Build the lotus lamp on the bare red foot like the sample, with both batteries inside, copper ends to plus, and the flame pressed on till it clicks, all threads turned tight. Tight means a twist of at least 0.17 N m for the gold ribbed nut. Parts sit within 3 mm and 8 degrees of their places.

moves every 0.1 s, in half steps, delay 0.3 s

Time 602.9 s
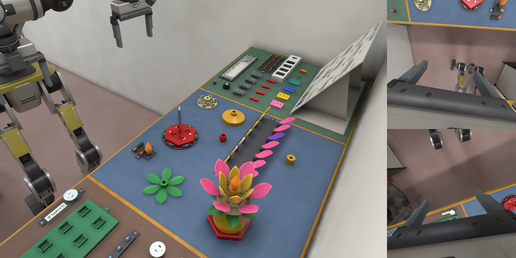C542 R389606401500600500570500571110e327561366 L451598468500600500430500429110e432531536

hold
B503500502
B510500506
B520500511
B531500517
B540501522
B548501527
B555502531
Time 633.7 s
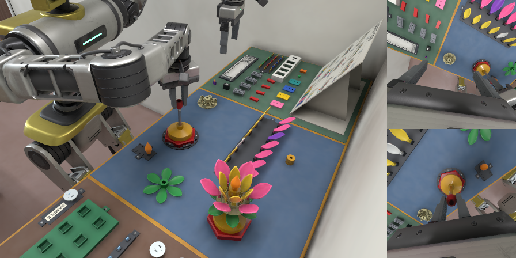C542 R489628418500600500410500456023e470562349 L529598462500600500462500408110e485531518

R500534500
R500512500
R500502500
hold
R500502500500500500519
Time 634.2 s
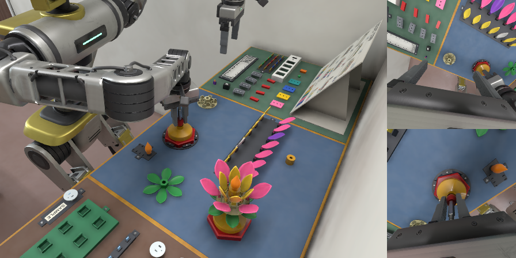C542 R489645418500600500410500456023e471571351 L529598462500600500462500408110e485531518

R500500500
R500496500
R500480500
R500460498
R498426492
R497400482500500500496
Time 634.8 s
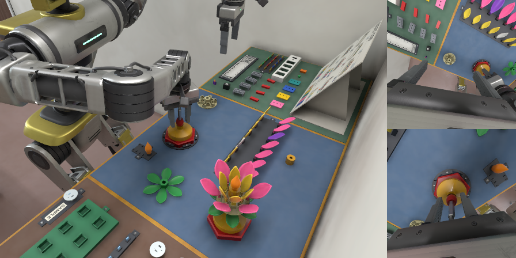C542 R489645418500600500410500456042e471571351 L529598462500600500462500408110e485531518

R492394461
R488410435
R483456410
R479506392500502502500
R479546390
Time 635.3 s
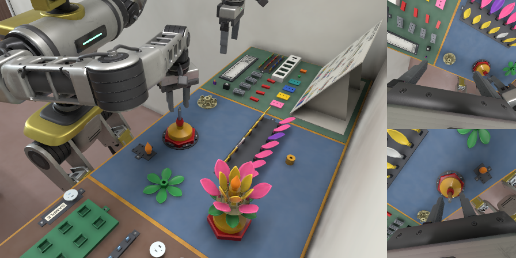C542 R489625414501600500410501456038e468561345 L529598462500600500462500408110e485531518

R483568399
R483582410498500500500
R483588414e449538445
R485592421
R487590433500502500500
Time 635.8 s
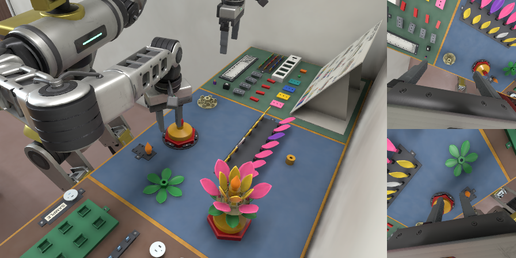C542 R484627388500600501410500457038e455563322 L529598462500600500462500408110e485531518

R491574455
R495552474
R498526488
hold
hold
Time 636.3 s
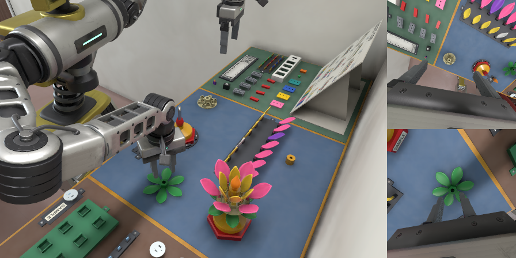C542 R480650369500600501409500458038e443574311 L529598461500600500462500408110e485531518

hold
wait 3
R500518500
R500532500500498500500
R500526500
R500508500500500500479
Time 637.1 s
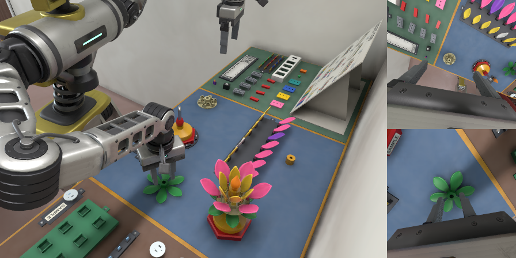C542 R480653367500600500409500458038e442575310 L529598462500600500462500408110e485531518

R500502500
hold
hold
R500498500
R501480504500498500495
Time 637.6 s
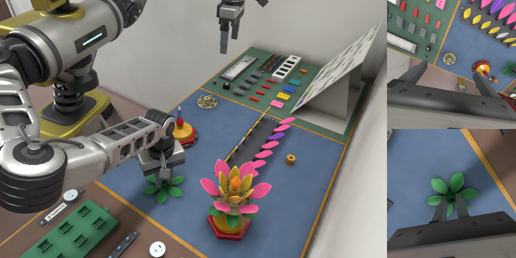C542 R480658367500600500409500457021e443578311 L529598462500600500462500408110e485531518

R504454511500496500500e507470503
R508428539500488500500
R514410571500478500500
R518408592500468500500
R520416602500464500500
R521426610500462500500
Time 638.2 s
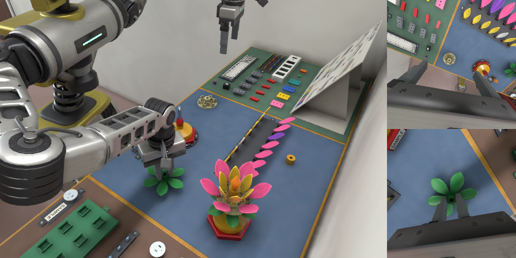C542 R481649371500600500411500454022e445573312 L529598461500600500462500408110e485531518

R522432614500462500500
R521442618500466500500
R520456614500470500500
R517486586500480500500
R510512553502490500500
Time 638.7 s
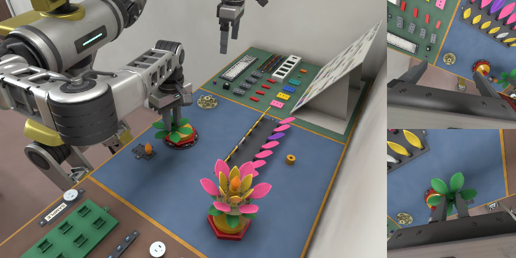C542 R486627398500600500431500428022e462563331 L529598462500600500462500408110e485531517

R505516524502496500500
hold
R502502500
hold
R500504498
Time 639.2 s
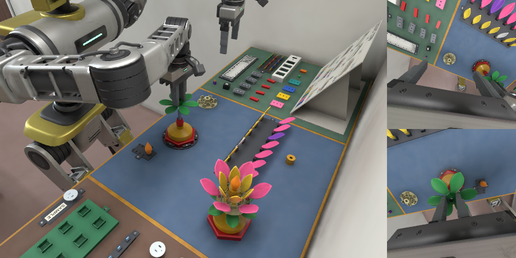C542 R489624418500600500443500418022e470562349 L529598462500600500462500408110e485531517

R500516498
R500530500
R500546500
R500554500
R500554500
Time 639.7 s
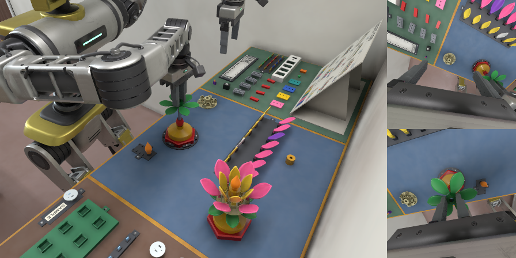C542 R489625418500600500443500418022e470563349 L529598462500600500462500408110e485531518

R500544498
R500524500
R500508498
hold
hold
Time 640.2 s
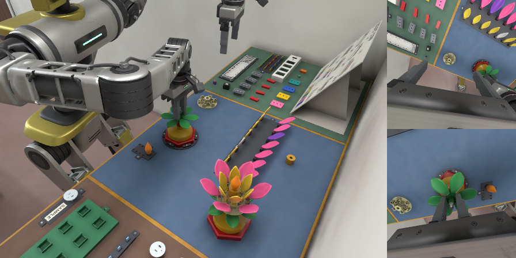C542 R489638418500600500443500418022e471569350 L529598462500600500462500408110e485531518

R500504498500500500517
R500500498
R500480500e498480498
R500454500e498470500
R497418493e492456491
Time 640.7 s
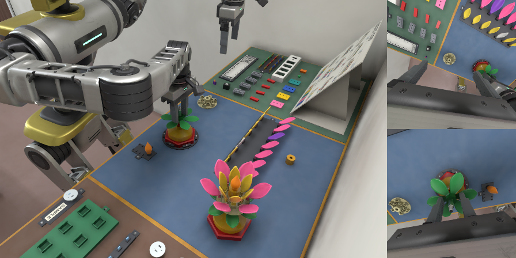C542 R489639418500600500443500418039e471570350 L529598462500600500462500408110e485531518

R493392483
R486380470
R482380459
R475388444
R468398431
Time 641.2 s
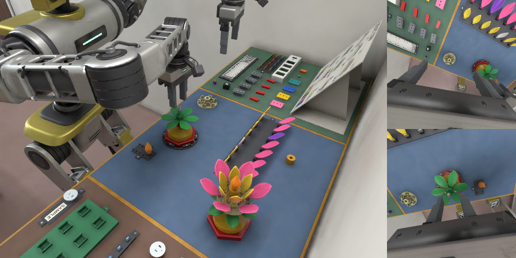C542 R488620416500600500443500418039e469561347 L529598462500600500462500408110e485531518

R462410418
R458422408
R454436399
R453450391
R450464385e397490422
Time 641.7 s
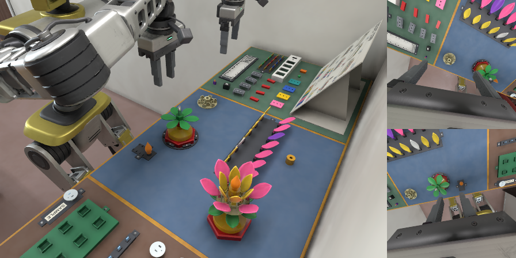C542 R480592398501600501443501418039e458547332 L529598462500600500462500408110e485531518

R447474382e388500426
R447486382e381510433
R448498380e381526441
R448510380e383540451
R447522382
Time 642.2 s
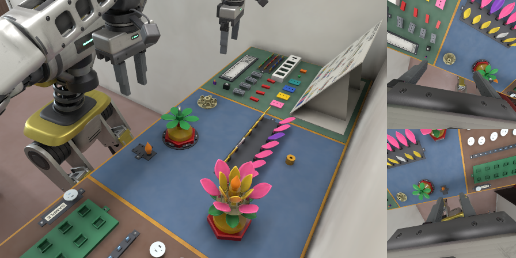C542 R467581368501600501443501418039e433546311 L529598462500600500462500408110e485531518

R450536385
R453550391
R457568402
R464582417
R478574447
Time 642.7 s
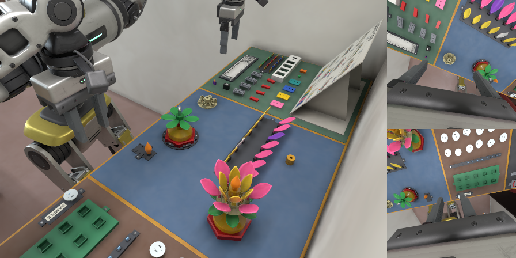C542 R454586337500600501443501418039e402557299 L529598462500600500462500408110e485531518

R489556476
R499530494
R500510498
hold
hold
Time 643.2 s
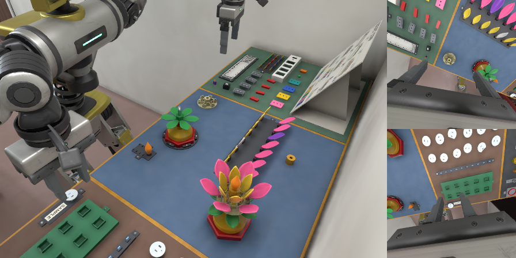C542 R447603322500600500443500418039e383570299 L529598462500600500462500408110e485531518

hold
L500500502
L501498506500498500500
L500498512500494498500
L502496520500492498500
L501494526500490498500e484498513
L500494533500486498500e481498516
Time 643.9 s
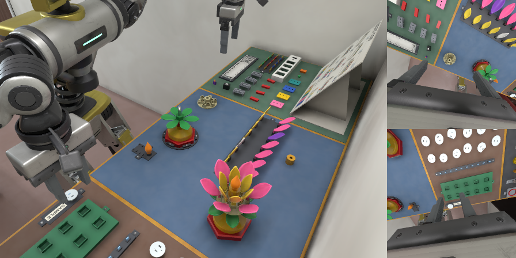C542 R447603322500600500443500418039e382570299 L529597462500600500463500407110e485531518

L499494537502484498500e477502521
L498496541500484498500e476508525
L496496544498482498500e473510528
L495498546498480498500e471512528
L493502548498478500500e469516530
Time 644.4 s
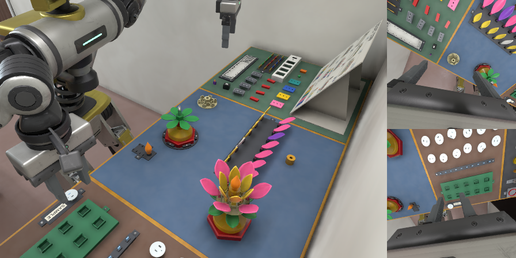C542 R447603322500600500443500418039e382570299 L529596471502600500474501403110e480532523

L489504547496476501500e470522532
L486508545496476501500e468526535
L486512541494478501500
L484514536493478503500
L481518530493480503500e475540529
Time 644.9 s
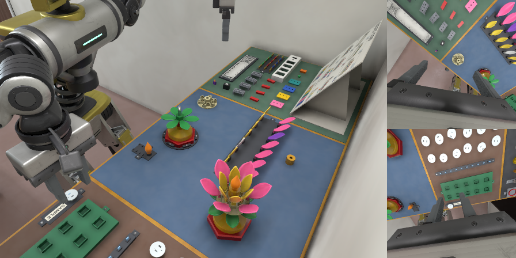C542 R447603322500600500443500418039e382570299 L527596483503600497493498400110e472536531

L480524524493482505500e479544528
L480526514491484506500e484548525
L481528506491484506500e490550522
L481530497491486508500e496552519
L484530491491490508500e503552514
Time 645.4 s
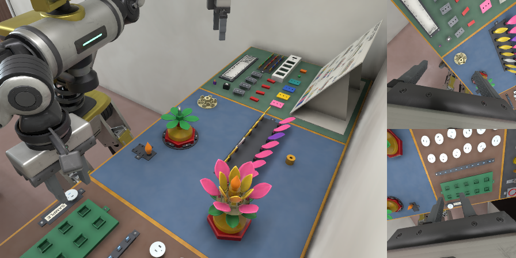C542 R447603322500600500443500418039e382570299 L522601491501600490512490401110e464546539

L484528483493494507500e506552511
L485526476493496507500e513550506
L488524472495498507500e519548503
L490520467497500505500e524542497
L489516465499502504500e528536495
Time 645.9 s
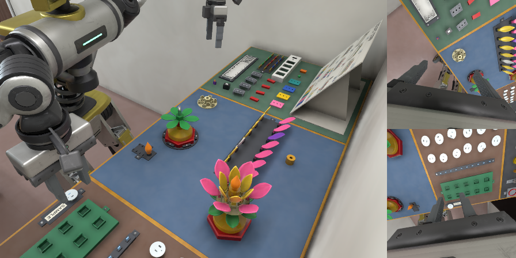C542 R447603322500600500443500418039e382570299 L517609488496598483523484404110e464560544

L491514463500504502500e529528492
L493510463502504502500e533522490
L493508465502504502500e532518486
L496504468504506499500e532516486
L495502472506506499500e532512484
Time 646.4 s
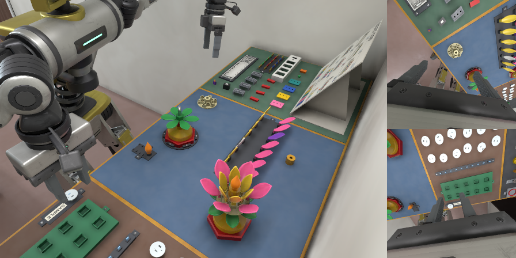C542 R447603322500600500443500418039e382570299 L515614479493598481522483404110e470570543

L495500474507506497500e533510483
L497498476509506496500
L498498480509506496500
L499496484509504496500
L500496488509502494500
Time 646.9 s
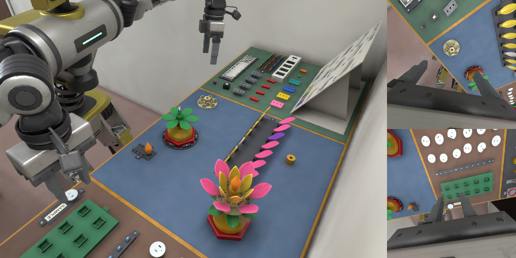C542 R447603322500600500443500418039e382569299 L513614472493599487517488402110e479574539

L500494490507502495500e519492490
L503494493507502495500
L501494496507502495500
L499498496506502497500
L501498496504502497500
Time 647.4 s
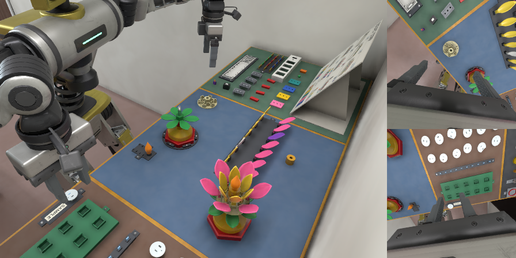C542 R447603322500600500443500418039e382569299 L514613468497600495514496401110e486576535

L502498498
L500498500502500500500
L500498500502500500500
hold
hold
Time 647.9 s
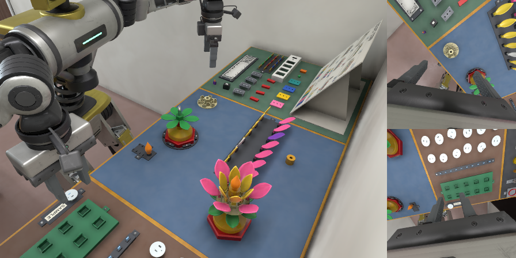C542 R447603322500600500443500418039e382569299 L514612467500600499512499401110e488576533

hold
L500522500500500500460
L500550500500500500460
L498586500500500500460
L500614500500500500468
L500628502
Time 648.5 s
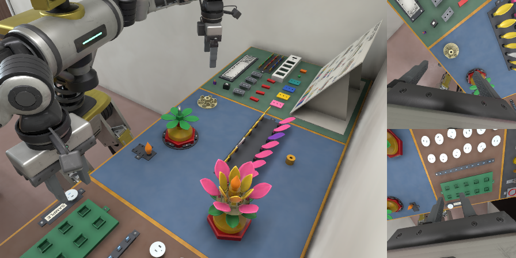C542 R447603322500600500443500418039e382569299 L514614467500600500512500401093e488576532

L500624502
L498598500
L500564500
L500532500500500498500
hold
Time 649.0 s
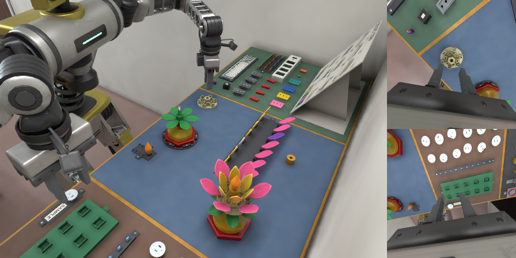C542 R447603322500600500443500418039e382569299 L514642467499600500512500401038e486582534

hold
hold
hold
hold
hold
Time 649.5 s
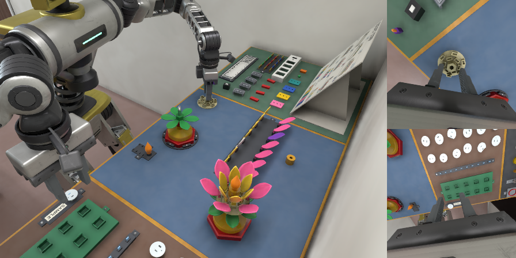C542 R447603322500600500443500418039e382569299 L514651467500600500512500401038e486584533

L500516500
L502530500
L500524500
L500508500500500500479
L500502500
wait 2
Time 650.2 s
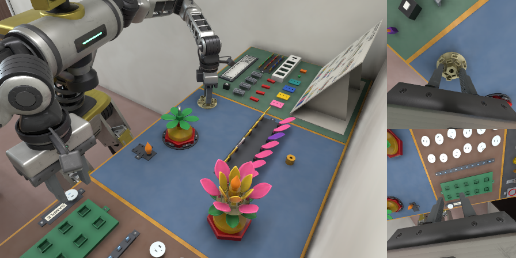C542 R447603322500600500443500418039e382569299 L514655467500600500512500401038e487585533

L500498498
L499478496500500500495
L493452487500498500500
L480426459500492500500
L464412429500486500500e544502463
L454410411500480500500
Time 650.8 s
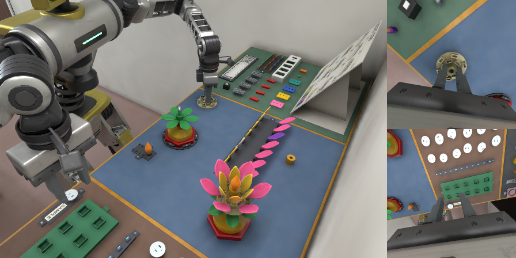C542 R447603322500600500443500418039e382569299 L514654467500600500512500401021e487585533

L451416402500478502500
L447426394500476502500
L444434390500476500500e580484375
L442444389500478500500e569456373
L445458392500480500500e553442372
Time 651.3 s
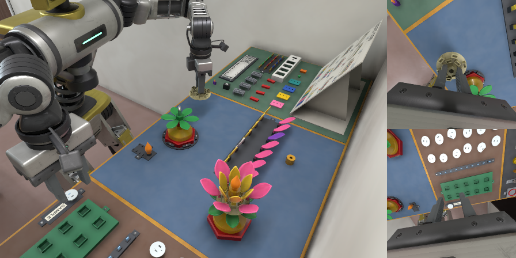C542 R447603322500600500443500418039e382569299 L505632449500600500526500403021e499586520

L458486416498486502500e531458405
Re500502500 L474512448498492502500e513482442
L487514476
hold
hold
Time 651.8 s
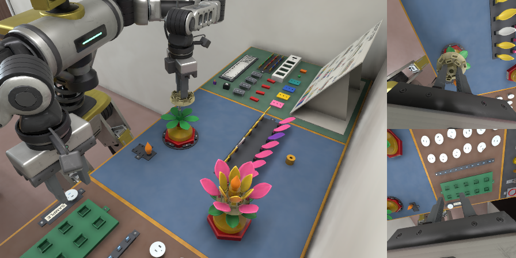C542 R447604322500600500443500418039e382570299 L491620421501600501542500409021e515577488

L502500500
hold
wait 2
L500522500
L500542500
L500552500
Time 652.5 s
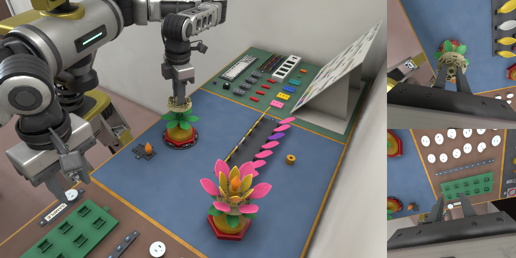C542 R447603322500600500443500418039e382569299 L489622418500600500544500410021e516577485

L500548500
L500532500
hold
hold
hold
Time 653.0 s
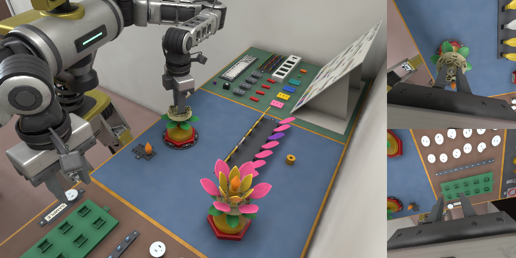C542 R447603322500600500443500418039e382569299 L489631418500600500544500410021e515582485

L500504500500500500517
L500502500
L502484500500498500500
L511466496498490500500
L546454483496474503500
L580456472497456507504
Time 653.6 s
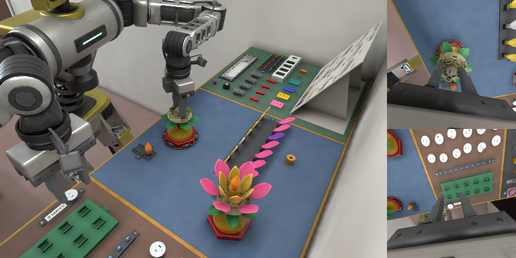C542 R447603322500600500443500418039e382569299 L489632418500600500544500410039e515583485

L605474464495440507500
L614494460493428507500
L616510459489418506500
L618520459487410505500
L618528457486406503500
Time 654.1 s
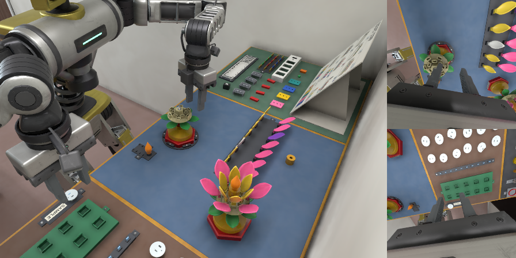C542 R447603322500600500443500418039e382569299 L504623413497600497569500427042e516579486

L618532457486404501500
L618536459485406499500
L619542461485408497500
L617548461486412492500
L613552464488418492500
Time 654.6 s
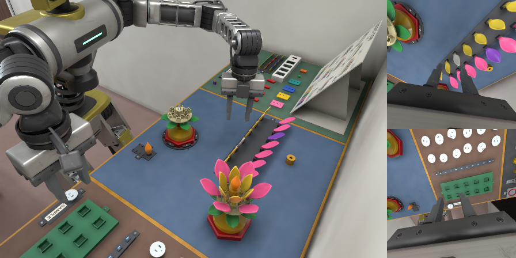C542 R447603322500600500443500418039e382569299 L535628402500599484600500500042e516582480

L602556468492432491500
L590560471494446491500
L565556477497462493500
L539548489497476494500
L517530495499488496500
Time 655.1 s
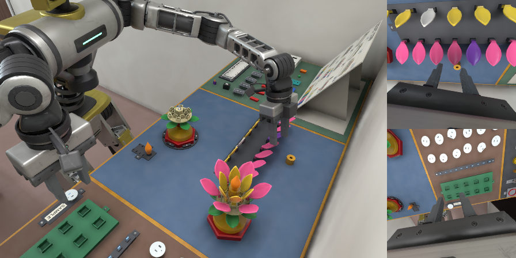C542 R447603322500600500443500418039e382569299 L565641393518596480572501569042e515587464

R500500502 L506514497
L499502496500500498500
L500500500
hold
hold
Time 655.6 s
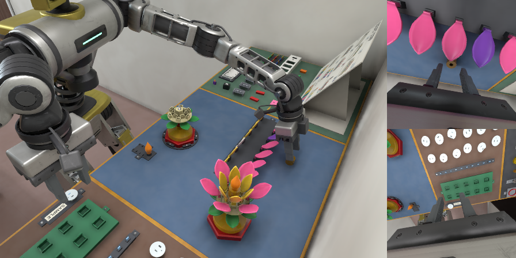C542 R447603322500600500443500418039e382569299 L575651390525595483557500582042e511590452

hold
L500514500
L500528500
L500534498
L500530498
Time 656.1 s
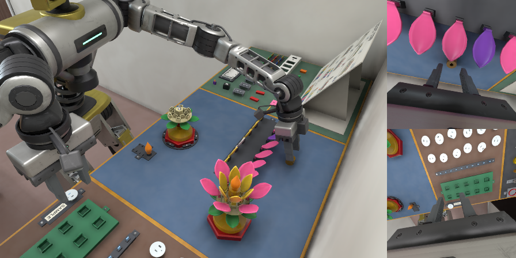C542 R447603322500600500443500418039e382569299 L575651390526595482557500582042e512590452

L500518500
L500506500500500500477
L500500500
L500502500
hold
